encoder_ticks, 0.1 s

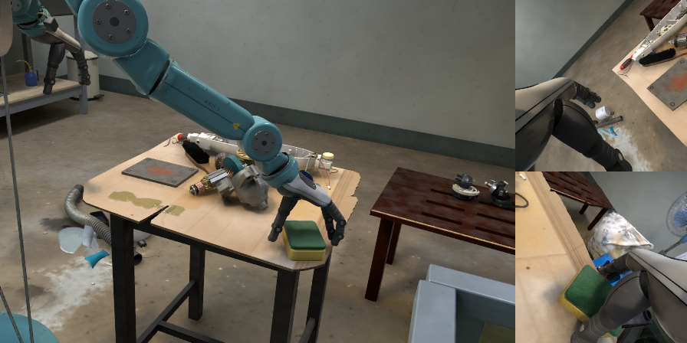R joints 10 24 45 37 7 -22 12, 275 -657 29, 0 0 -100, 48 -88 0, 96, tips 15 -11 123, 21 104 125, 4 105 125. L joints 20 -1 -68 97 -20 -90 67, 340 -65 211, 0 0 -100, -100 0 0, 96, tips 15 12 123, 21 -106 124, 4 -106 125. Torso joints 390. Camera -490 -828 479, 87 31 -39, 37 -93 8
2158,2323,2555,2467,2127,1792,2183,96,15,-11,123,21,104,125,4,105,125,2277,2038,1272,3154,1824,1024,2809,96,15,12,123,21,-106,124,4,-106,125,390

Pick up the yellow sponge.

2158,2323,2556,2467,2127,1792,2183,78,15,0,124,21,91,126,4,93,125,2277,2038,1272,3153,1825,1025,2809,96,15,12,123,21,-106,124,4,-106,125,390
